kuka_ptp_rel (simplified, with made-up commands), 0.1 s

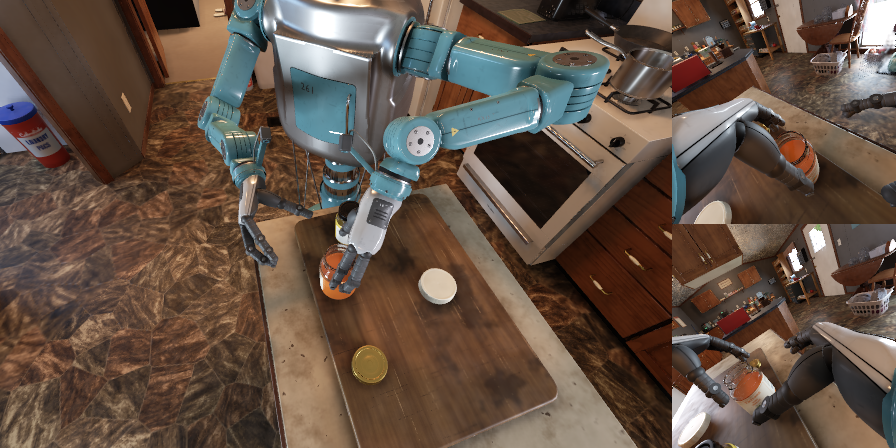R joints 56 3 -54 87 28 -39 91, 560 177 116, 0 94 -34, 100 0 0, 96, tips 15 -13 123, 21 106 124, 4 107 125. L joints 124 64 -117 113 66 -54 88, 558 283 123, 14 -35 -93, -92 -38 1, 94, tips 15 8 124, 21 -101 125, 4 -102 125. Torso joints 286. Camera 818 404 576, -55 -28 -79, -48 88 2

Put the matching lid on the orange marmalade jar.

R: PTP_REL {A1 0.11, A2 -1.18, A3 -0.19, A4 -1.48, A5 -0.60, A6 0.54, A7 -0.01}
L: PTP_REL {A1 3.21, A2 -2.81, A3 -0.93, A4 -3.16, A5 3.22, A6 -3.57, A7 -1.02}
L: GRIP(94.1)
